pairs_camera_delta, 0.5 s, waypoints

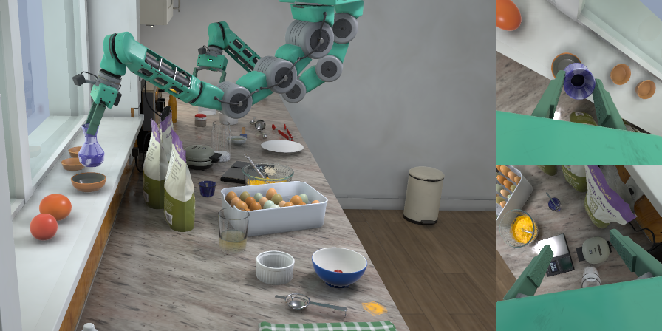R -167 -302 2339, -21 96 -17, -95 -15 28, 104. L -438 -96 1634, -39 90 17, -35 -32 88, 47. Base. Camera 810, 4 -95 -32

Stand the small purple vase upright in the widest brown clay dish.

R: position x=+0 y=+0 z=+0 rotation rx=+0.0 ry=+0.0 rz=-0.1 | L: position x=-2 y=+20 z=-25 rotation rx=-0.1 ry=-1.2 rz=-0.4 grip=-9 | base forward=+0 left=+0 turn_left=+0.0
